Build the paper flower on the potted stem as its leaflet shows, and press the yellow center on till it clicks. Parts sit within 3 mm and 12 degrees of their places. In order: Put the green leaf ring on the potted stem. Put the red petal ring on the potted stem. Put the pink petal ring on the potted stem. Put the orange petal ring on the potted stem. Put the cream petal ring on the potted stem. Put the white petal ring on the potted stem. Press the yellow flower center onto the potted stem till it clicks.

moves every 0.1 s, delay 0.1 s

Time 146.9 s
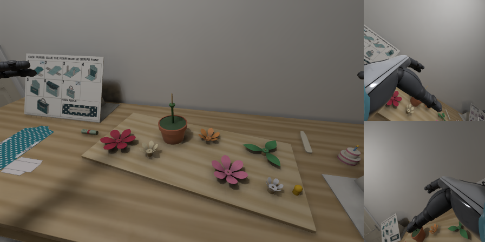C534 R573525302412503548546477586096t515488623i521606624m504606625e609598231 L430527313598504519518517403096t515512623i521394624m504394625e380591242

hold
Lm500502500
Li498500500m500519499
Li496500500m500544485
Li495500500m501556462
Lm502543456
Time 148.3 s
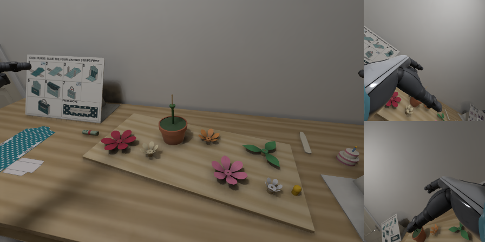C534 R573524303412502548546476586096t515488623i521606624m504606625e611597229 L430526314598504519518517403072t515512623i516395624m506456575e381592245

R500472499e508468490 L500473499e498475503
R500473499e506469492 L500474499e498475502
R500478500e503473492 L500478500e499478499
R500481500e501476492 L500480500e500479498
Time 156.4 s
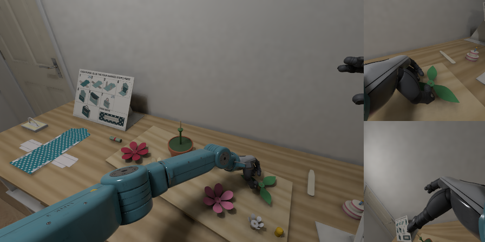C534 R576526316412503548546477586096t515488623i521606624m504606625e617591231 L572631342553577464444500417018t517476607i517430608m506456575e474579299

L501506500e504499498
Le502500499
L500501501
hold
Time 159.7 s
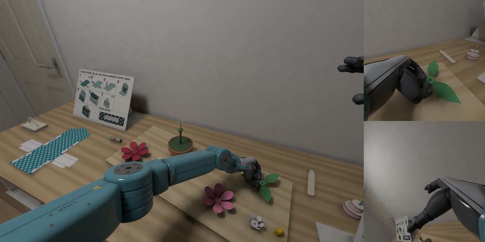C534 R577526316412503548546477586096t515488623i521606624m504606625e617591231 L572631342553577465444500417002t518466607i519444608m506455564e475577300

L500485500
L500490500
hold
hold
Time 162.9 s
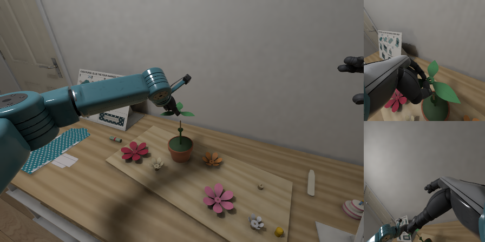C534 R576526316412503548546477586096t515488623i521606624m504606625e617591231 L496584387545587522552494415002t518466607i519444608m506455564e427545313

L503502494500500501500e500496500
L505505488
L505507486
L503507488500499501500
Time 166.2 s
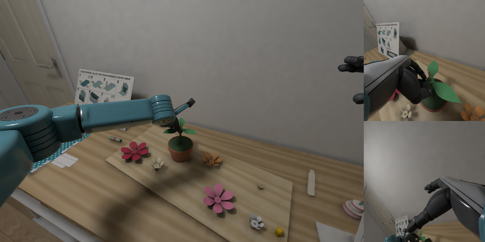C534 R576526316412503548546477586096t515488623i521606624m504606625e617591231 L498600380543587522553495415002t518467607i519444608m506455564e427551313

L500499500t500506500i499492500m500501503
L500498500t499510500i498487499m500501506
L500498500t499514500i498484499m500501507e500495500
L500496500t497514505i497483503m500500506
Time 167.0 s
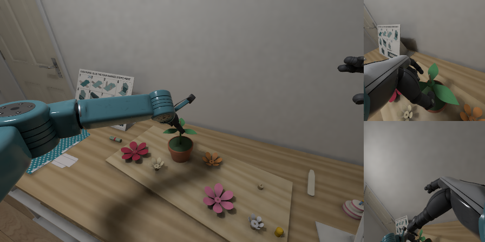C534 R576526316412503548546477586096t515488623i521606624m504606625e617591231 L498594380543587522553495416038t515490615i516417615m506456574e427548313

L499471499
L495469496
L491468494e489482496
L489471494
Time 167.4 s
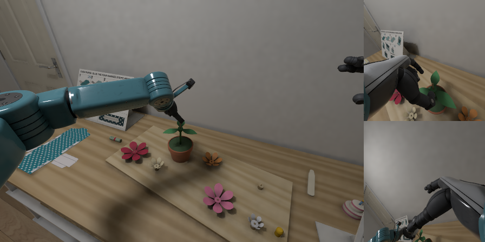C534 R576526316412503548546477586096t515488623i521606624m504606625e617591231 L497583379544587522553495415039t515490615i515416616m506456574e425544312

L491477494
L495487496
hold
hold
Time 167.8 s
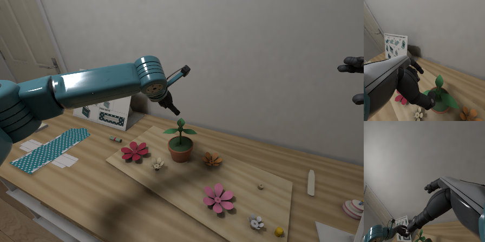C534 R577526316412503548546477586096t515488623i521606624m504606625e617591231 L494575377543587522553495415039t515490615i515416616m506456574e422539311

hold
Lt500501501i500499501
Lt500505505i499494506
Lt501512508i499486508
Lt500517507i500483506
Lt499516503i501487502
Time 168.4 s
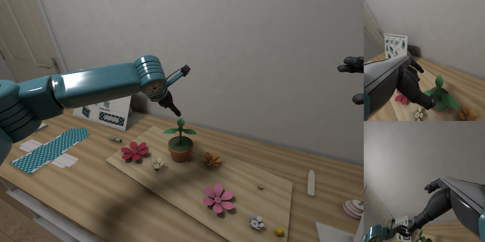C534 R576526316412503548546477586096t515488623i521606624m504606625e617591231 L494575378543587522553495415053t516499622i514405623m506456574e422539311

Lt502510501i501493500
Lt500505500
hold
hold
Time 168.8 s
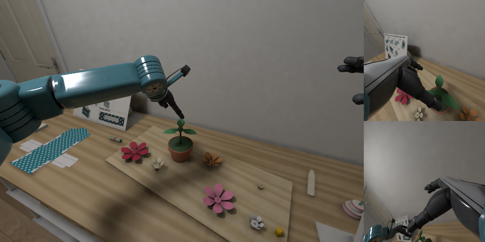C534 R577526316412503548546477586096t515488623i521606624m504606625e617591231 L494575378543587522553495415071t516512623i515394624m506456574e422539311

L493501501500499500500
L484502501500497500500
L472503501500495501500
L462504501500493502500
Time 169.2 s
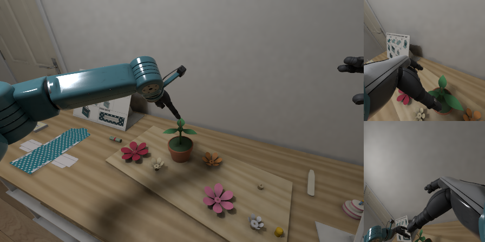C534 R577526316412503548546477586096t515488623i521606624m504606625e617591231 L489575378543587523556495417071t516512623i515395624m506456574e420539310

L454505502501491502500e473500489
L450506502501490502500e472499487
L451510501500490502500
L455515501500490502500
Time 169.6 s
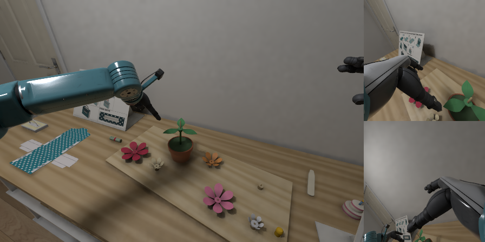C534 R577526316412503548546477586096t515488623i521606624m504606625e617591231 L469578379537588530566498425071t516512623i515395624m506456574e409540306

L464524501500492502500
L472533501500494501500
L480541500500496501500
L485545499500496501500e495516497
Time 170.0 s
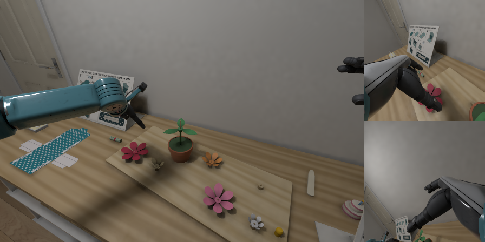C534 R577526316412503548546477586096t515488623i521606624m504606625e617591231 L455589380532589533574499433071t516512623i515395624m506456574e401545302

L488548499500496501500e499515499
L488547500500497500500
L489544499500498500500
L490539499500497501500
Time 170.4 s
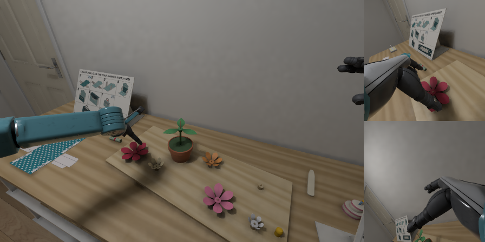C534 R577526316412503548546477586096t515488623i521606624m504606625e617591231 L449609380530589535577499436071t516512623i515395624m506456574e399552301

L493529499
L496518500
L498508500
L499503500
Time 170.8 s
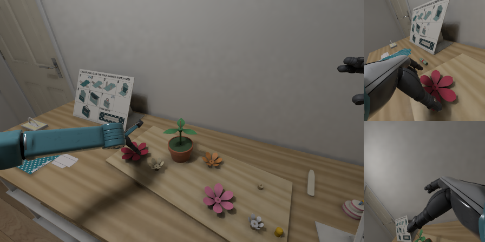C534 R577526316412503548546477586096t515488623i521606624m504606625e617591231 L447620379528589535578500438071t516512623i515395624m506456574e400558301

hold
hold
L502504503
L505508506
L507514509e512504507
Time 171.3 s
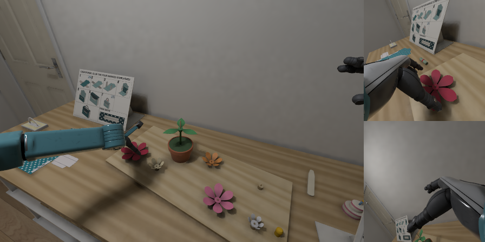C534 R577526316412503548546477586096t515488623i521606624m504606625e617591231 L447621380528589535578500438071t516512623i515395624m506456574e400558301

L506517509e513506507
L504517506e510507505
L502515502
L500511501
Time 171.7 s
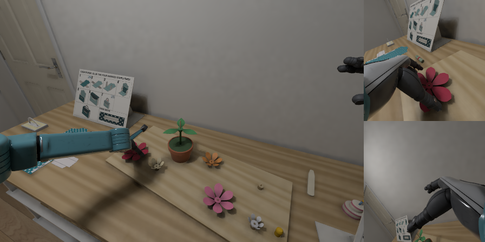C534 R576526316412503548546477586096t515488623i521606624m504606625e617591231 L449627383528589535578500438071t516512623i515395624m506456574e405561303

L500507500
hold
L500501500
hold
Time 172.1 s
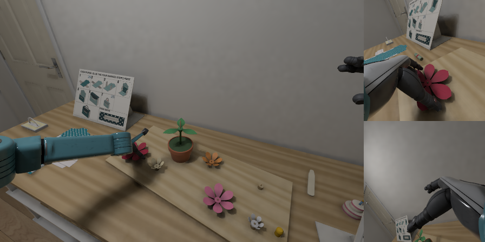C534 R576526316412503548546477586096t515488623i521606624m504606625e617591231 L449631383528589535578500438071t516512623i515395624m506456574e406562303

hold
Lt500492502i500502501
Lt500487501i500508501
Lt500484501i500511501
Li500512501
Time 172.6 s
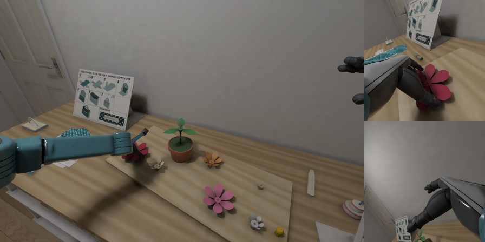C534 R576526316412503548546477586096t515488623i521606624m504606625e617591231 L449631383528589535578500438059t516503625i515400625m506456574e406562304

Lt499495500i499506500
Lt499496500i499506500
Lt500495500i500503500
L499498500t500491501i501505501m500500497
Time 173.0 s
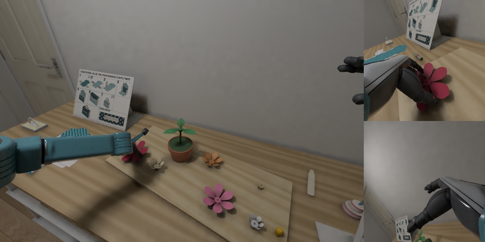C534 R576526316412503548546477586096t515488623i521606624m504606625e617591231 L449631383528589535578500438049t516497624i515409625m506456574e406562304

L500496500i501505501
L500494500t500492500m500500497
L500493500m500500497
L500491500i500504500m500500497
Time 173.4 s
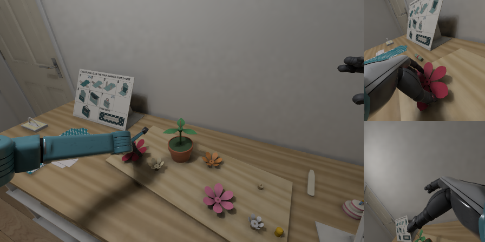C534 R576526316412503548546477586096t515488623i521606624m504606625e617591231 L449629383528589535578500438045t515494625i516410626m506456571e406562303

L500489500m500500497
L500486500
L500485500i500506500m500500498
L500491500
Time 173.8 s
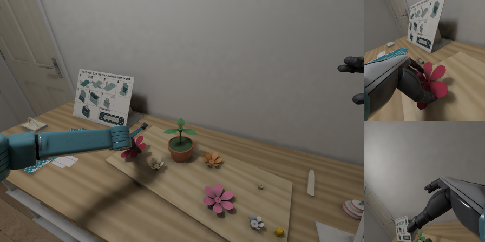C534 R576526316412503548546477586096t515488623i521606624m504606625e617591231 L449624383528589535578500438045t515493624i516410625m506456568e405560303

hold
hold
L502494500t500497500i500504500
L503486500499499501500t500498500i500503500m500500501
